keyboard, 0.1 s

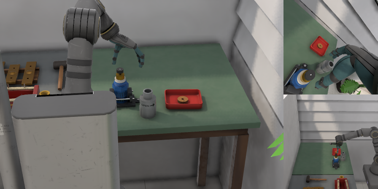R -53 762 1410, -1 100 1, 99 1 -14, 78, tips 13 -6 104, 20 84 106, 6 85 105. Base. Camera 935, 0 53 85, 100 1 0

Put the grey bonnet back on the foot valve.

> d11 f6 s10 q10
